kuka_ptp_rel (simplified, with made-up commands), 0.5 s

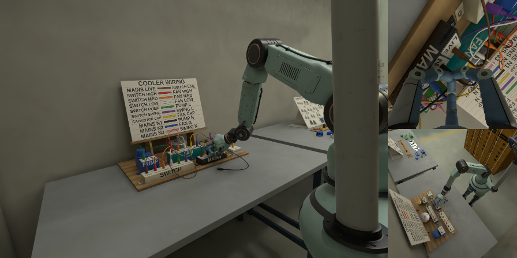R joints 13 50 107 141 46 -166, 646 -42 876, 82 26 -51, 49 14 86, 0, tips 0 -7 130, 8 2 135, -8 2 135. Torso joints 299. Base. Camera -175 567 1227, 82 -53 -22, -55 -83 -6

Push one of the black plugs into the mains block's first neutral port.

PTP_REL {A1 0.00, A2 0.06, A3 -0.11, A4 -0.05, A5 -0.06, A6 0.07}
GRIP(27.9)
SET_thumb({thumb_x 0.0, thumb_y -20.7, thumb_z 6.8})
SET_index({index_x 24.5, index_y 14.9, index_z 11.4})
SET_middle({middle_x -26.4, middle_y 15.9, middle_z 11.2})
